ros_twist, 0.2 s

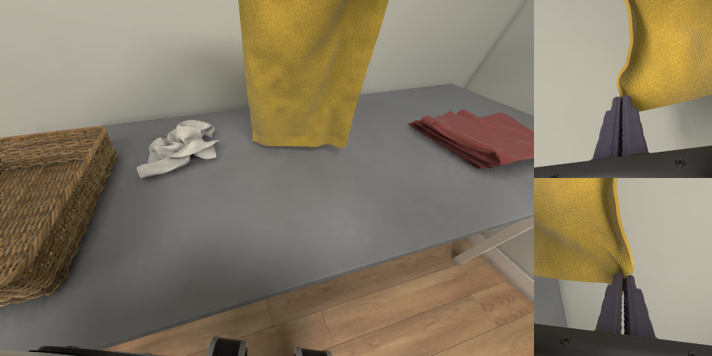R 632 -147 1294, 94 14 -31, 31 0 95, 4. L 630 95 1291, 94 -14 -31, -32 0 -95, 2. Base. Head 6 46. Camera 150 8 1170, 69 7 -72, 10 -100 0

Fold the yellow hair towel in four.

right_twist: {linear: {x: 0.066, y: -0.012, z: -0.021}, angular: {x: -0.04, y: 0.00, z: 0.00}}
right_gripper: {position: 0.007}
left_twist: {linear: {x: 0.070, y: 0.008, z: -0.016}, angular: {x: 0.00, y: -0.03, z: 0.04}}
left_gripper: {position: 0.000}
cmd_vel: {linear: {x: 0.000, y: 0.000}, angular: {z: 0.00}}
head: {pan: 0.00, tilt: 0.00}
